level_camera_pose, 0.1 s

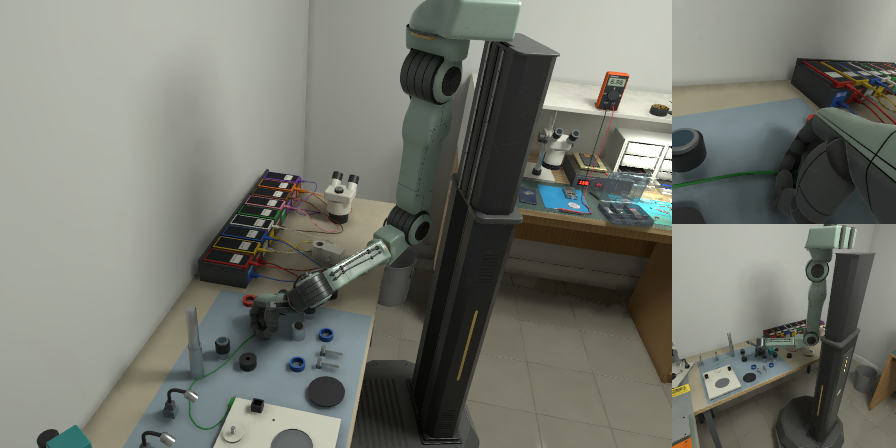R -154 987 1031, -32 93 -19, -51 0 86, 0, tips 22 45 128, 25 62 131, 8 52 82, -13 50 73. Base. Camera 1745, 3 52 86, 100 -6 0
R461747508468593481449500586000t500500500i500500500m500500500r500500500 B500500500

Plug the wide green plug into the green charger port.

Rt500503499i501496498
